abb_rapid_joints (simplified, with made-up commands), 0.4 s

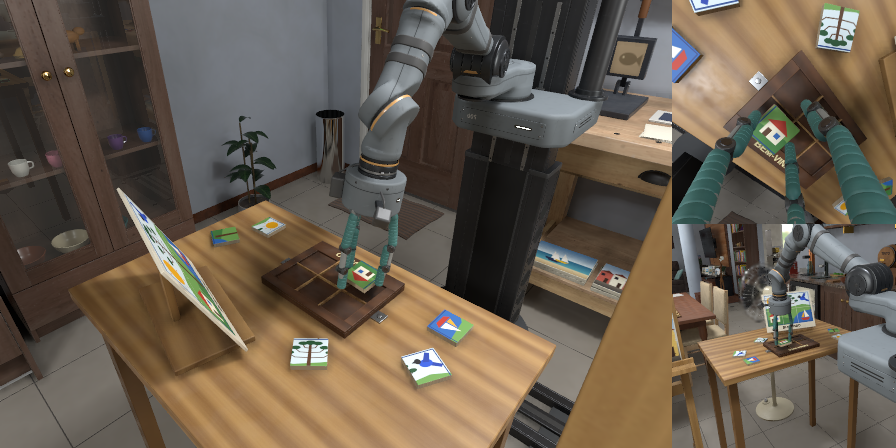R joints 0 -9 52 87 -18 37 96, 685 52 58, 16 -6 -99, 99 1 16, 68. Torso joints 817. Base. Camera 1178 465 555, -62 -59 -52, -68 73 -1
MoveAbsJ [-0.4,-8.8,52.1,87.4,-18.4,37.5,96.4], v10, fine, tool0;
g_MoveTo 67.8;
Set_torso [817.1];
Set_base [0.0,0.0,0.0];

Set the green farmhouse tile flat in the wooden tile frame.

MoveAbsJ [-0.5,-8.9,52.0,87.4,-18.5,37.6,96.4], v10, fine, tool0;
g_MoveTo 62.4;
